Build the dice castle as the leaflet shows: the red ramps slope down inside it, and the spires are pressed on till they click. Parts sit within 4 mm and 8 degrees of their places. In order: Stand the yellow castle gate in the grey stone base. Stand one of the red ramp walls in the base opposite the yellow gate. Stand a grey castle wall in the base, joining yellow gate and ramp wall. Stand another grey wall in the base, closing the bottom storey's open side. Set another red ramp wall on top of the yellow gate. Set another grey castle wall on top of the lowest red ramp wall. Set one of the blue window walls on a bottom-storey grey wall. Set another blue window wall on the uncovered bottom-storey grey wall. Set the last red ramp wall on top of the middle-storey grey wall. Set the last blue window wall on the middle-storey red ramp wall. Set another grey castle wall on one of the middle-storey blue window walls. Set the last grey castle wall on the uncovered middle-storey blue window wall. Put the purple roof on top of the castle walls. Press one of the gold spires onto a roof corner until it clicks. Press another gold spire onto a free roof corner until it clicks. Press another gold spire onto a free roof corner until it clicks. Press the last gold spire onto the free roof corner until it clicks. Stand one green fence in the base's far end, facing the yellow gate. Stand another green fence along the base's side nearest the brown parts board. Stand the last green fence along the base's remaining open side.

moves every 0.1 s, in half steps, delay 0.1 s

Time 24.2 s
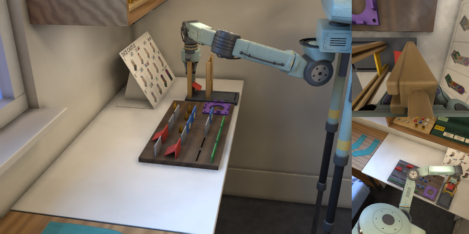C525 R513664710500600500403500523004e543599624

R500498500500500500510
R500500500500500500508
hold
hold
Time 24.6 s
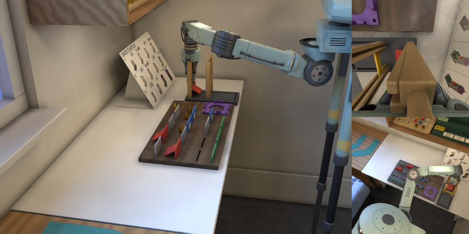C525 R513664710500600500403499523013e543599624

hold
hold
R500486500
R500460500
R500430500
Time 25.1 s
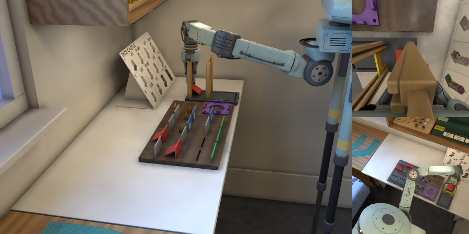C525 R513664710500600500403500523014e543599624

R500406500
R500392500e515460512
R500386500e515462517
R501398493e517462511
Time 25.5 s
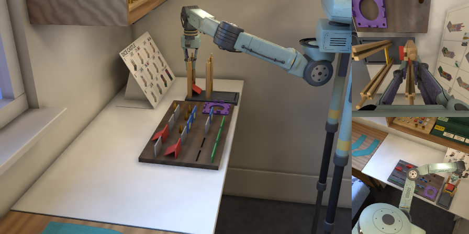C525 R513645710499600501403499523014e546591626

R500412482
R498444456
R493478425
R484512403499498498500
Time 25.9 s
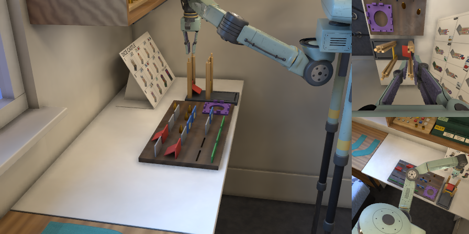C525 R513627706499600501403499523014e550584624

R473538404
R464556413
R458566418
R459572420500502500500
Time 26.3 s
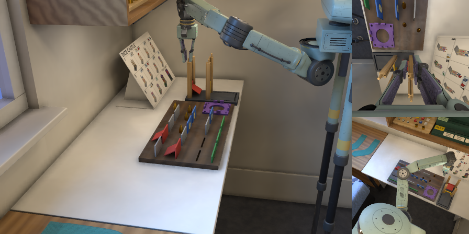C525 R508633686500600500402500522014e550586607

R465574419
R473572417
R481568415
R485570413
